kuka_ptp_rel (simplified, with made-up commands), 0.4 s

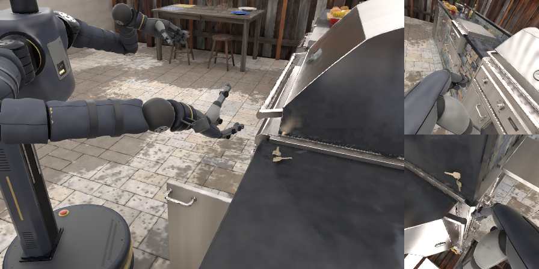R joints 91 78 -101 102 -51 15 -52, 630 -315 1050, 73 62 29, 31 7 -95, 96, tips 15 -12 123, 24 105 124, 6 106 125, -10 40 67, -22 39 60. L joints 57 47 -38 143 26 -109 130, 504 194 1113, 72 -46 -53, -54 -84 -1, 96, tips 15 12 123, 21 -106 124, 4 -106 125, -13 -107 122, -28 -104 102. Torso joints 643. Camera 480 -1029 1375, 9 87 -49, 100 -9 2

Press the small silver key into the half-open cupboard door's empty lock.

R: PTP_REL {A1 15.50, A2 -6.92, A3 -15.31, A4 -2.75, A5 -10.55, A6 7.32, A7 36.46}
L: PTP_REL {A1 0.00, A2 0.06, A3 -0.23, A4 0.00, A5 -0.10, A6 0.11, A7 0.14}
